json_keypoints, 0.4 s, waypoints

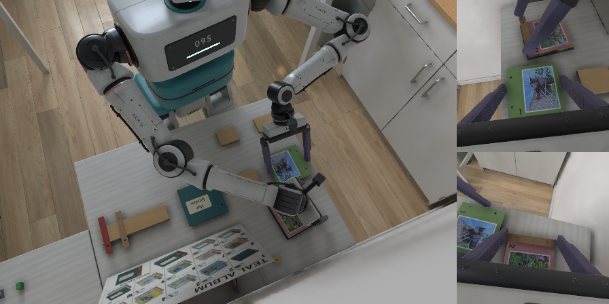R 589 119 47, 4 54 -84, 100 -7 0, 115. L 446 140 26, 56 -10 -82, -17 -98 0, 128. Base. Camera 681 -284 1024, -34 25 -90, 54 84 3
{"right": {"points": [583.4, 53.6, 147.5, 521.3, 123.8, 46.7, 655.8, 113.9, 47.2]}, "left": {"points": [378.4, 151.9, 124.2, 433.2, 67.3, 25.7, 458.9, 213.0, 25.9]}, "base": [0.0, 0.0, 0.000]}

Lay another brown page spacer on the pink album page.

{"right": {"points": [583.4, 53.8, 134.5, 525.9, 123.7, 33.7, 651.4, 114.3, 34.2]}, "left": {"points": [378.5, 151.8, 124.1, 433.2, 67.1, 25.6, 458.9, 212.9, 25.7]}, "base": [0.0, 0.0, 0.001]}
